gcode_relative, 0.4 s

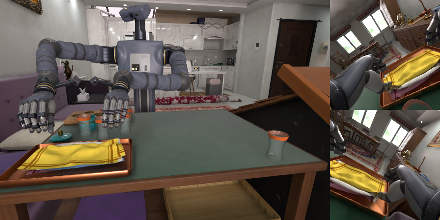R 763 -208 90, 40 24 -89, 89 15 44, 38, tips 15 20 125, 21 73 126, 4 73 126, -13 74 122, -28 76 109. L 735 -29 91, 45 -7 -89, -89 -14 -44, 39, tips 15 -20 124, 21 -74 125, 4 -74 125, -12 -74 122, -27 -76 110. Base. Camera 1286 146 286, -97 1 -26, 1 100 0

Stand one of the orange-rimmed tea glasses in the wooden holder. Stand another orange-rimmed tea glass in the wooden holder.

T1 G91 G1 X-6.1 Y-1.7 Z19.9 A-1.6 B5.5 C-0.6 S48.9
T1 M100 (thumb) 0.9 -3.9 0.1
T1 M100 (index) 0.0 4.3 0.0
T1 M100 (middle) 0.0 3.0 0.0
T1 M100 (ring) 0.0 3.3 0.0
T1 M100 (little) 0.0 3.2 0.0
T2 G91 G1 X-6.9 Y7.0 Z20.0 A0.2 B5.4 C0.5 S47.6
T2 M100 (thumb) 0.0 2.2 0.0
T2 M100 (index) 0.0 -2.4 0.0
T2 M100 (middle) 0.0 -3.3 0.0
T2 M100 (ring) 0.0 -3.3 0.0
T2 M100 (little) 0.0 -3.3 -0.2
